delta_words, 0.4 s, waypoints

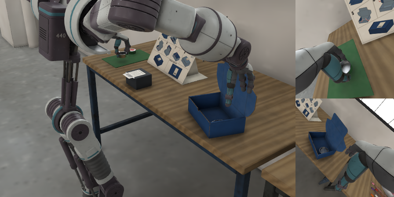R 326 634 1223, 0 100 0, 62 0 78, 119, tips 21 -14 151, 30 130 153, 6 131 155. L -187 877 2330, 1 100 1, -70 1 -71, 51, tips 22 -20 153, 30 -92 155, 6 -92 155. Base. Camera 1741, -1 47 88, 100 2 0

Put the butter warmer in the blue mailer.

R right 0t500500500i500500500m500500499 L right 1 up 11 near 1 tipaway 0 close 15t501485498i499510498m500505499 B500500500
